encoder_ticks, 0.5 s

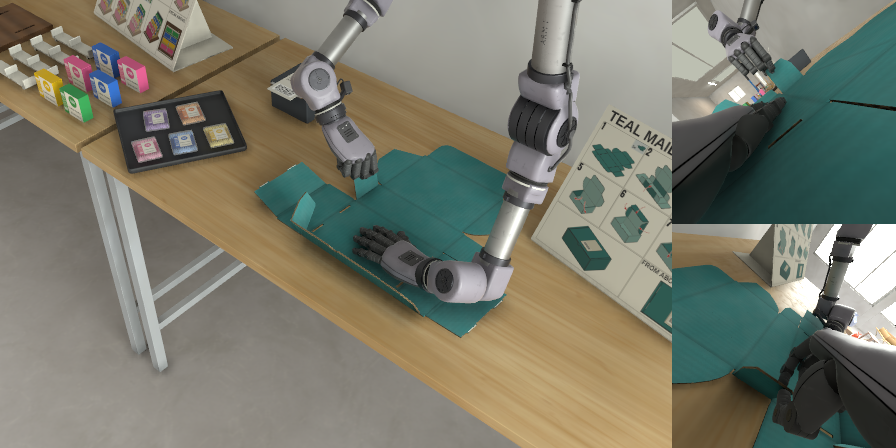R joints -40 7 98 -133 66 69, 94 -110 874, 0 0 -100, -3 100 0, 0, tips 16 36 108, 21 50 110, 5 43 68, -11 40 60, -27 38 55. L joints -8 4 36 -107 71 29, 168 71 767, -3 -41 -91, 10 90 -41, 30, tips 56 -104 74, 30 -144 96, 5 -154 101, -20 -145 97, -44 -121 87. Torso joints 681. Base. Camera 1031 789 1915, -52 -53 -67, -72 70 0
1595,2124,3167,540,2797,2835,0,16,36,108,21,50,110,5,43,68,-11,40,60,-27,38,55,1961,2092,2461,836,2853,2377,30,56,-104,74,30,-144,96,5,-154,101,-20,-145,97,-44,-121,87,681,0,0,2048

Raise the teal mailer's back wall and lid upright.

1686,2096,3128,485,2876,2817,0,17,46,102,20,39,102,5,43,64,-11,41,56,-27,39,52,1956,2088,2476,799,2813,2409,16,56,-103,74,28,-131,109,5,-145,111,-19,-135,108,-44,-120,86,680,0,0,2048
